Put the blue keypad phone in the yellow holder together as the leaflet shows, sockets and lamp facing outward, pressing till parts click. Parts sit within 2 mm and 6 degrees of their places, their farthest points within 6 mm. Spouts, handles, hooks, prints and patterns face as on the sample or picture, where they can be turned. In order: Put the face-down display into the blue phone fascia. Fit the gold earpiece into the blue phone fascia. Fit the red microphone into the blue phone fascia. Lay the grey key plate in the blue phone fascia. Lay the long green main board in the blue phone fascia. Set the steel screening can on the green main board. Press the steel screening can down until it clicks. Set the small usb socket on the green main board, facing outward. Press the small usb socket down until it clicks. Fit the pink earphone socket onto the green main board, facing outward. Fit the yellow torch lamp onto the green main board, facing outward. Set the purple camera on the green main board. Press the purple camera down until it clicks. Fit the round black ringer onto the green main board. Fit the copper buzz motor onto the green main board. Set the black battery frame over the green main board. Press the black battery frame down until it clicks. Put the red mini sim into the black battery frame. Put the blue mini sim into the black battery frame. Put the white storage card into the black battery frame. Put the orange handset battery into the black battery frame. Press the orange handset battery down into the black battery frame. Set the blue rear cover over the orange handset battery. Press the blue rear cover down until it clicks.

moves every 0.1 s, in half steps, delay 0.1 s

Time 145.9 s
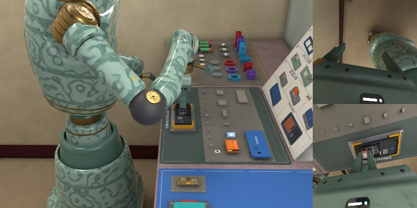C530 R515649499500600499494499400015e488610434 L465718617499600500496500400110e399633620

R498506501
R500504500
R500502500
hold
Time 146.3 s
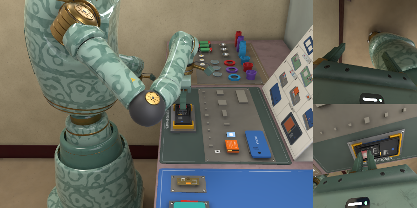C530 R515650499500600499494499400015e487611434 L465718617499600500496500400110e399633620

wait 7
R500500500500500500504
hold
R500496500
R500492500
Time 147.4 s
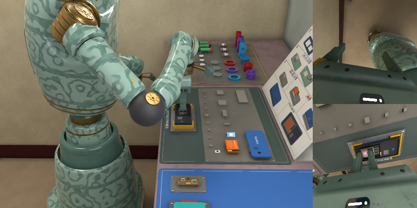C530 R515650499500600499494499400019e487611434 L465718617499600500496500400110e399633620

R500484497500510500500
R505472494500526500500
R522468479500544500517
R545472457500558500500
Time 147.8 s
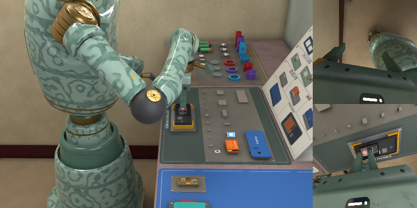C530 R515647498500600499486499401019e488608433 L465718617499600500496500400110e399633620

R564482438499568498500e490474473
R574490428499574498500e488480477
R576498424499578498500e490484480
R577502423499582498500e494484485
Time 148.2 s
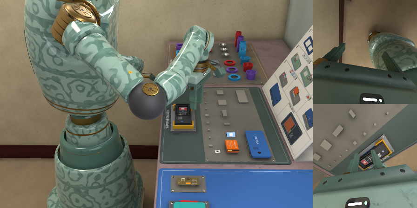C530 R527643487500600499443499418036e487602428 L465718617499600500496500400110e400633620

R575508427499580498500e497490492
R572514429499578498500
R559522442499570498500
R546528454499562498500
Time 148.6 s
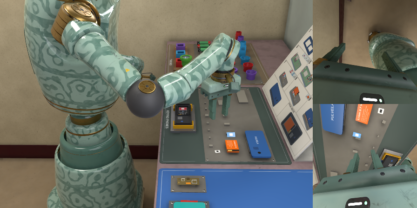C530 R542645471499600499407499462036e487599426 L465718617499600500496500400110e400633620

R530530470499548498500
R513528488499530498500
R503522498499514498500
hold
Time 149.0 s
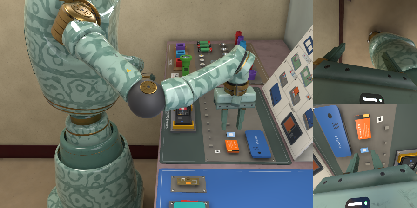C530 R549650464499600499400499497036e487601428 L466718617499600500496500400110e400633620

hold
R500498500500500500500
hold
hold
R498500501
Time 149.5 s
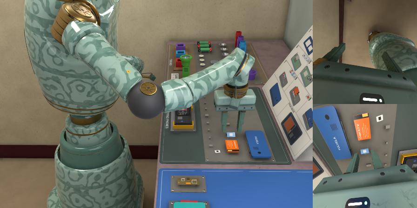C530 R549652464500600499400500499036e487601428 L465718617499600500496500400110e400633620

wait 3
R499504498500502500500
R499508498500506500500
R499510498
R500508500
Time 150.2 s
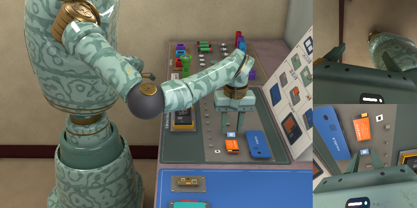C530 R549653464500600499400500502036e487602428 L465718617499600500496500400110e400633620

hold
R500502500
hold
hold
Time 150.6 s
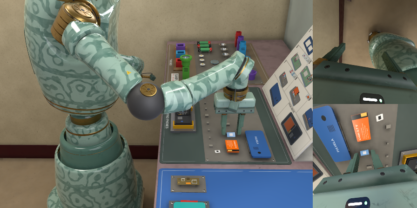C530 R549654464500600499400500502036e487602428 L465718617499600500496500400110e400633620

hold
R498498501500500500487
hold
hold
hold
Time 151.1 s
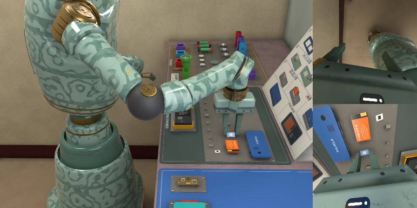C530 R549654464500600499400500502024e487602428 L465718617499600500496500400110e400633620

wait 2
R500494500
R500490500
R498488504500502500500
R495490506500504500500
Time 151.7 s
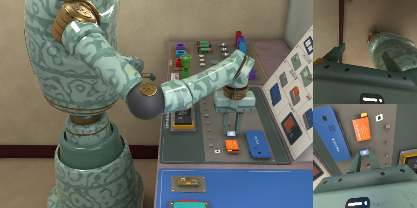C530 R549653464500600499400500502025e487602428 L465718617499600500496500400110e400633620

R494494509500506500500
R494498509500506500500
hold
hold
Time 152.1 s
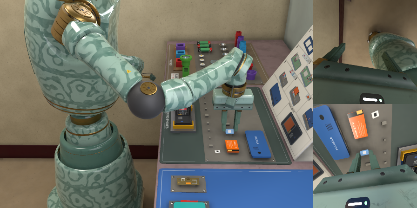C530 R548652466500600499400500506025e487601428 L465718617499600500496500400110e400633620

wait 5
R498502501
R498506501
R500506503
R501506504
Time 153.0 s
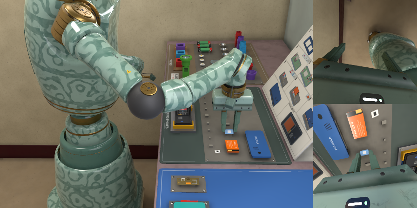C530 R548653466500600499400500506025e487601428 L465718617499600500496500400110e400633620

R501506504
R500506503
R500504503
R498504501
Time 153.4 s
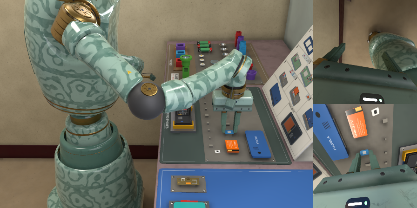C530 R548654467500600499400500506025e487602428 L465718617499600500496500400110e400633620

R498504501
R498504501
hold
hold
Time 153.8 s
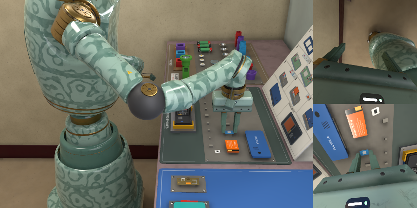C530 R548654467500600499400500506025e487602429 L465718617499600500496500400110e400633620

hold
hold
hold
hold
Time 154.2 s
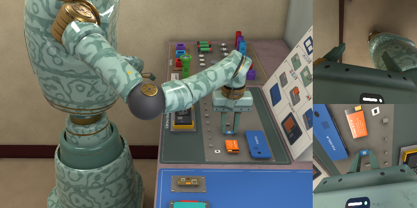C530 R548654467500600499400500506025e487602429 L465718617499600500496500400110e400633620

R500500500500500500506
hold
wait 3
R499496498
R499494498
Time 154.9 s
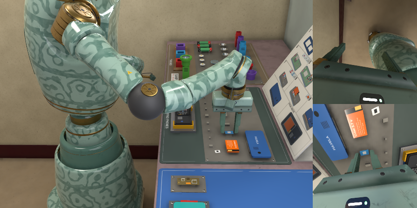C530 R548655467500600499400500506031e487603429 L465718617499600500496500400110e400633620

R500490500
R500488500
R500488500
R500492500
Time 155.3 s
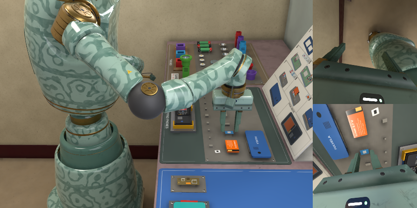C530 R548653467500600499400500506031e488602428 L465718617499600500496500400110e400633620

R500492500
R500490500500496500500
R499488498500478500500
R499490498500454500495
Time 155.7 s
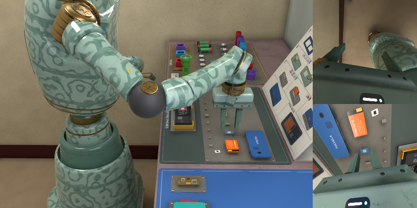C530 R548651467500600499400500505031e488601428 L465718617499600500496500400110e400633620

R498494497500432500500
R498498494501418502500
R497504492501406502500e492520503
R498506497503400500500
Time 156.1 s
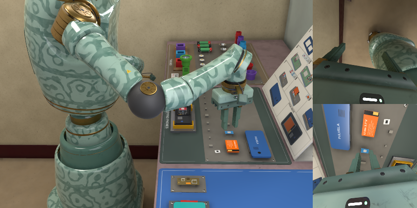C530 R548650466500600499408499462026e487601428 L465718617499600500496500400110e400633620

R499508498500400500500
R499506498500404500500
R499506498500412500500
R500504500500426500500
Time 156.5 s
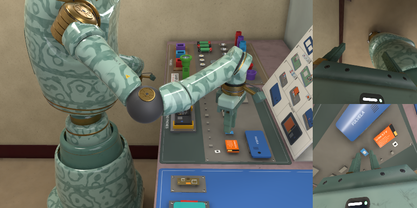C530 R548651465500600499455499411026e486605429 L465718617499600500496500400110e399633620

R500504500500448500500
R500504500500470500500
hold
hold
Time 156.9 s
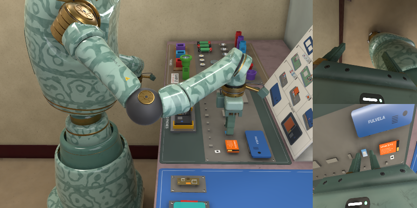C530 R548652465500600499493499400026e486607430 L465718617499600500496500400110e399633620

R498498501500500500500
hold
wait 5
R500504500
R500508500
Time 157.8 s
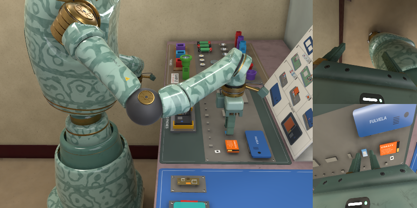C530 R548653465500600499494499400026e486607430 L465718617499600500496500400110e399633620

R500510500
R500508500
hold
R498502501
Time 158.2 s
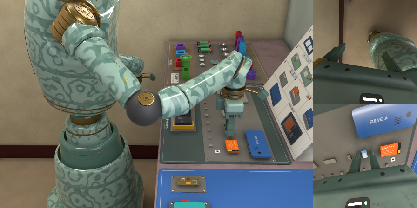C530 R548654465500600499494499400026e486608430 L465718617499600500496500400110e399633620

hold
hold
hold
R500500500500500500487
hold
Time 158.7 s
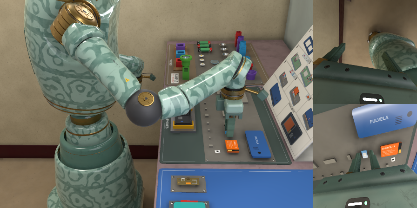C530 R548655465500600499494499400014e485608430 L465718617499600500496500400110e399633620

hold
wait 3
R500494500
R498488501
R495478504
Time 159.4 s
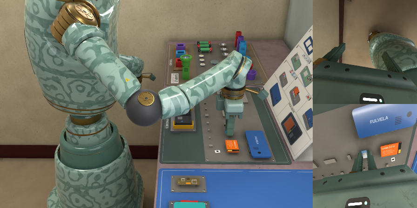C530 R548654466500600499495499400015e486608430 L466718617499600500496500400110e399633620

R487470509
R469464525
R449466542
R434472556
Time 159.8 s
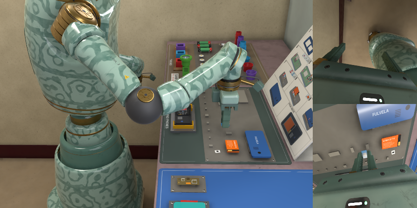C530 R542647471500600499495499400015e485604428 L465718617499600500496500400110e399633620

R426482562e495496494
R423490564
R423496564
R426502562
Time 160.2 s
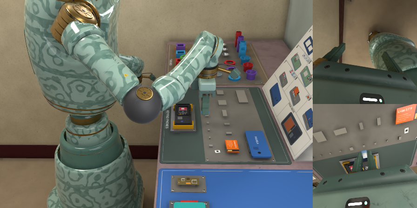C530 R529645482501600499494499400015e485604427 L465718617499600500496500400110e399633620

R433508557
R444516546
R458520534
R477522519
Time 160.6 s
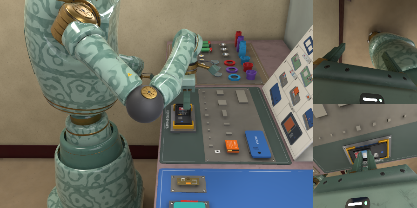C530 R516647493500600499495499400015e486605428 L465718617499600500496500400110e400633620

R492520509
R497512502
hold
hold
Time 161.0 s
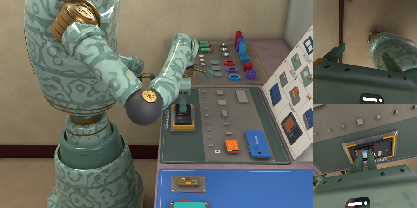C530 R514650494500600499494499400015e485607430 L466718617499600500496500400110e399633620

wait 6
R500502500
R500506500
R500506500
R500504500
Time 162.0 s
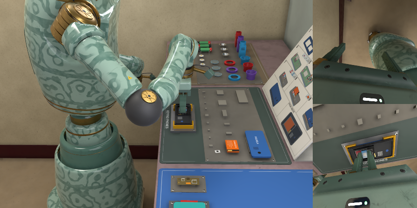C530 R514651494500600499495499400015e485608430 L465718617499600500496500400110e399633620

R500502500
hold
hold
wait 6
R500500500500500500504
